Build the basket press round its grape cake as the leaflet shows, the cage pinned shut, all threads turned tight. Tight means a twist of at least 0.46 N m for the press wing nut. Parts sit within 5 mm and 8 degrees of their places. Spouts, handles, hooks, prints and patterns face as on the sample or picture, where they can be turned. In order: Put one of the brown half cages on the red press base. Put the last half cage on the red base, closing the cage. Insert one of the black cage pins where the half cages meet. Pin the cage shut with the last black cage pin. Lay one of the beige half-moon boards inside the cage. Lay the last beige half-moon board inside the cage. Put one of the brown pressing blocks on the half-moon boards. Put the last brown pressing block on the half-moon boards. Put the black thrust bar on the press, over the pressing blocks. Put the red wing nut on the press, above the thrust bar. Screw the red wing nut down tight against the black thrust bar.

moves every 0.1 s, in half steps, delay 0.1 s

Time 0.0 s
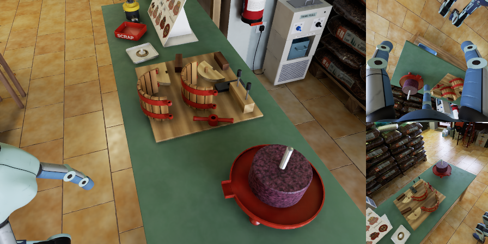C548 R444591286499600500474500597142t500418647i571541647m429541647e359523306

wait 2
R500502500e500494500
Re502486499
Re502480499
Re502476499
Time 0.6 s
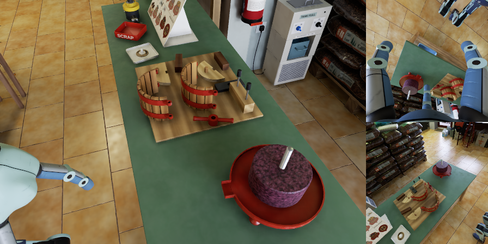C548 R444591286499600500474500597142t500418647i571541647m429541647e359520306

Re503472498
Re504466499
R500502500e506464498
R500502500e506462498
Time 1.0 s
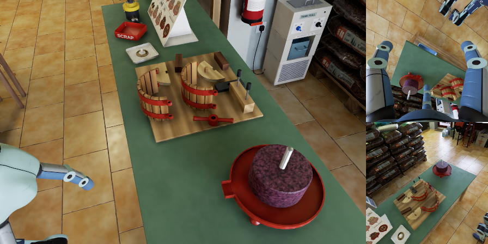C548 R444591286499600500474500597142t500418647i571541647m429541647e360516306

Re508460497
Re510458497
Re510456497
Re512456496
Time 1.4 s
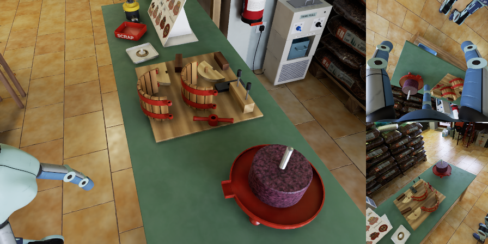C548 R443591286499600500474500597142t500418647i571541647m429541647e362507305

Re514456495
Re514462495
R500500500e512468496
R500498500e510474497
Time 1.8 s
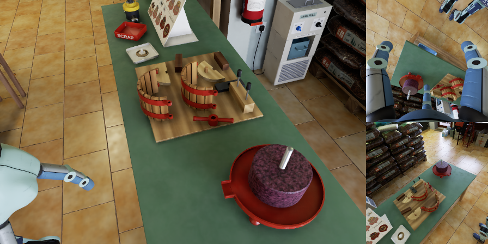C548 R444591286499600500474500597142t500418647i571541647m429541647e364498305

Re506480498
hold
hold
hold
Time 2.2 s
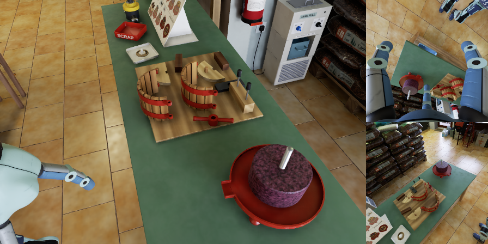C548 R444591287499600500474500597142t500418647i571541647m429541647e366493304

hold
hold
hold
R507510510500498500500t500511500i491495500m509495500
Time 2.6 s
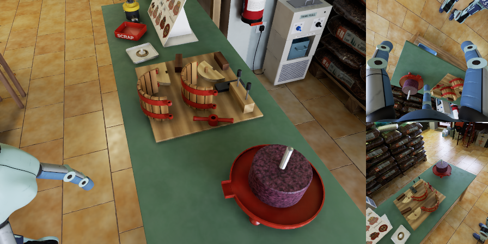C548 R443591286499600500474500597142t500418647i571541647m429541647e366494304

R515524521500496500500t500512500i490494500m510494500
R528548539500492500500t500511500i491495500m509495500
R542568556500486500500t500507499i491495499m509495499
R550580565500484500500t500506500i491495500m509495500
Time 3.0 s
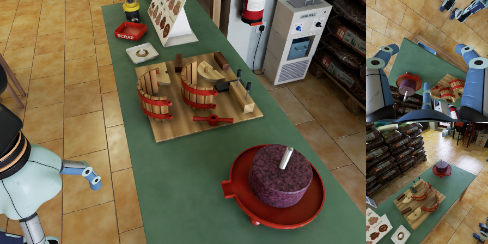C548 R448599293499600500470500595123t500431647i560535647m440535647e371495304

R553584568502484499500t500505500i491495500m509495500
R552588571502484499500t500506500i490494500m510494500
R551588572500484497500t500507500i490494500m510494500
R553588572500484497500t500508500i490494500m510494500
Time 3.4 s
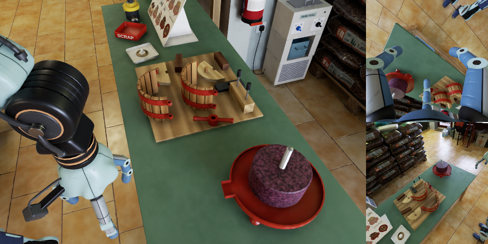C548 R459617307499600499458500591101t500438647i549528647m451528647e387502307

R553588572502484499500t500508500i490494500m510494500
R552590571502484499500t500508500i490494500m510494500
R550588568500484497500t500508500i496498500m504498500
R546588563502484496500t500508500i496498500m504498500
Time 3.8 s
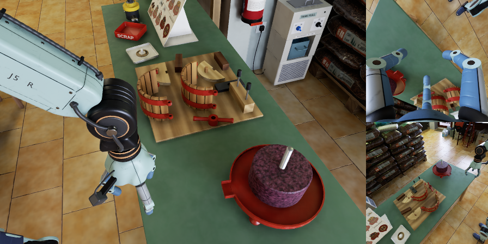C548 R471637323499600499447500585076t500448647i537521647m463521647e404514314

R540582555503488498500t500511500
R529566536502492499500t500507499i487493497m513493497
R515542517t500504500i499499500m501499500
R505520506t500509498i490494497m510494497
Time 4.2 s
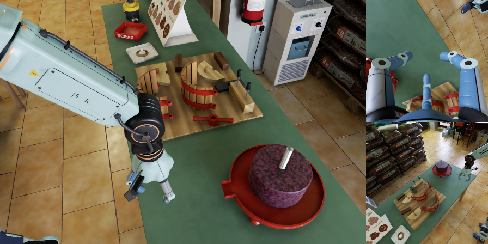C548 R478653332499600500441500580059t500459646i530518646m470518646e416529320

Rt500501500i505503501m495503501
hold
Rt500497501
B501500500
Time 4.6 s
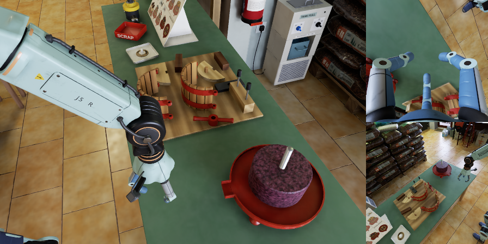C548 R478654333500600500441500581062t500460646i533519646m467519646e418530321

B508499500
B520497501
B534495501
B547494502
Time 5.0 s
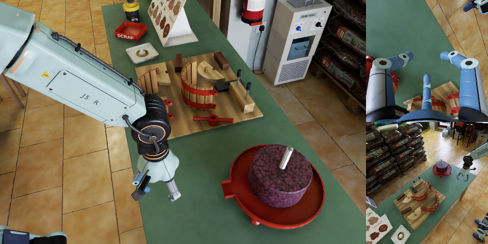C548 R483654334500600500441500580063t500460647i534520647m466520647e421530321

B555493502
B560492502
B559491502
R502500499 B555492502
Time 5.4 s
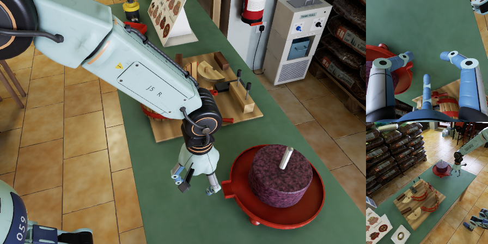C548 R508654338500600500440500580063t500460647i534520647m466520647e444530325

B548493501
B537495501
B523497501
B509499501
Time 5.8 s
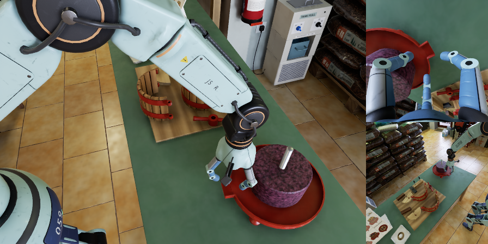C548 R528655341499600500440500580063t500460647i534520647m466520647e465530328

hold
hold
hold
hold
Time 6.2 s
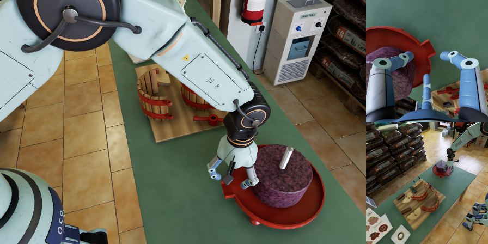C548 R527654341500600500440500580063t500460647i534520647m466520647e467530328

hold
hold
hold
R502512499
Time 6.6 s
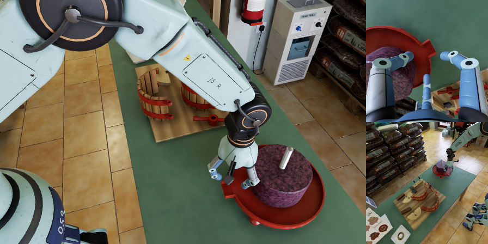C548 R528654341500600500440500580063t500460647i534520647m466520647e467530328

R505524496
R505540494
R505548494
R505548496
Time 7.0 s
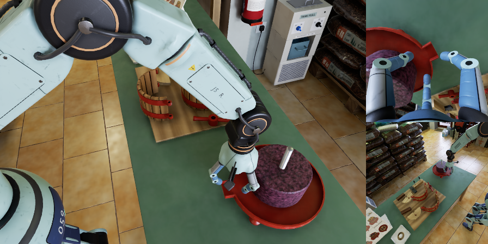C548 R529661340500600500440500580063t500460647i534520647m466520647e469534328

R502538499
R500532500
R500524500
R500514500
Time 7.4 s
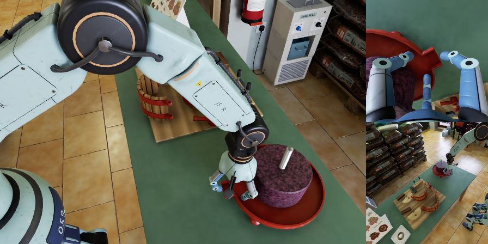C548 R529669340500600500440500580063t500460647i534520647m466520647e473540329

hold
hold
R492500499
R484500499
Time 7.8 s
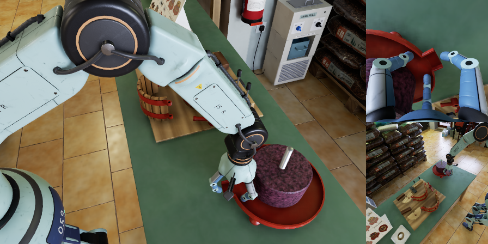C548 R529670340500600500440500580063t500460647i534520647m466520646e474541329

R479500498
R475500496
R469502495
R460502492
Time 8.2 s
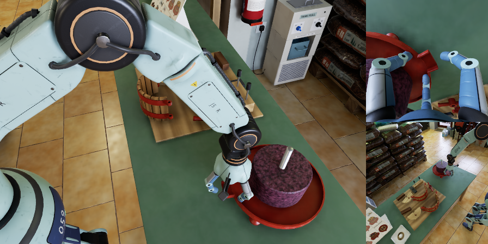C548 R526669340501600500439500579066t500457647i534520647m463517647e472538329

R452500488t500503499i498499500m504503500
R445502486t500512497i489494497m514499497
R445502486t500523494i478487492m526494492
R448500486t500536489i468481483m539488483
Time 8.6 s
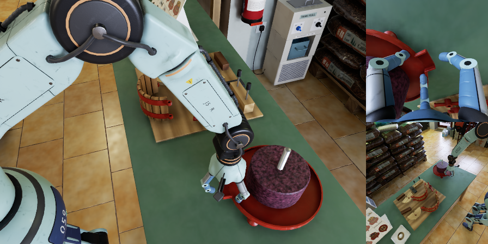C548 R523669340502600501437501577064t500452647i529517645m462511646e471536329

R454500489t500538487i472484484m540488481
R463502490t500531491i491495496m522498493
R470502493t500500501i529517513m474518512
R476500495t500496501
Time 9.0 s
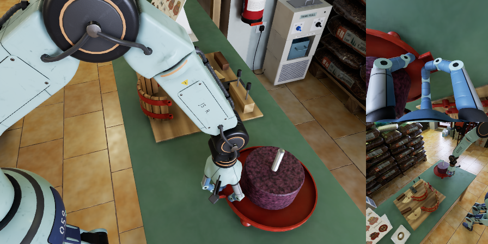C548 R520670339502600501437501577017t500464646i506502635m493501635e470534328

Rt500495501i525515509m475516509
Rt500500499m480513505
Rt500501498m477516506
Rt500499498m474518505
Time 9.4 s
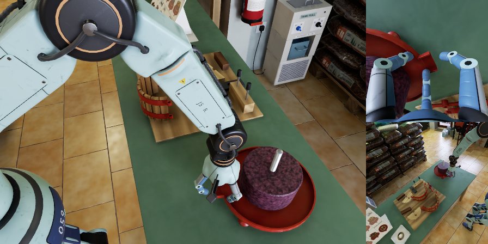C548 R519669339501600500437500578049t500461647i534519647m482509642e470534329

Rm471520505
Rm467522505
Rm465523504
Rt500497500m463524503
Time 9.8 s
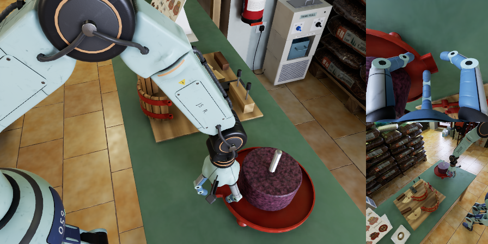C548 R519669338501600501437500578052t500462645i534520647m479512643e470534328

Rt500496501m462525502
Rt500495502m461526501
R486506501m459527500
R481506501t500495502m457528499
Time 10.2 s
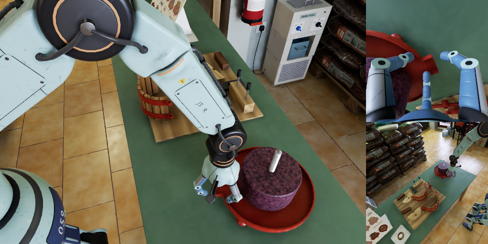C548 R519669338501600500438501578055t500462645i534520647m475513644e470534328

R476506501t500495502m455529498
R470506500m454531497
R466508498t500496502m454532497
R463508497m455534497
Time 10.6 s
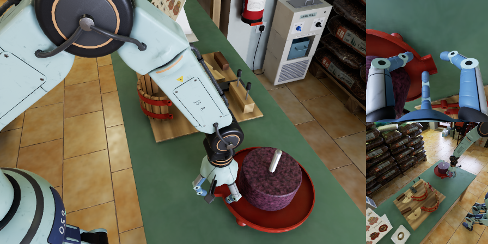C548 R518669338503600499436502577056t500459646i534520647m474511644e469533329

hold
R470508497t500499502m457534497
R479508498t500500501m457535496
R489508498t500500501m458535496
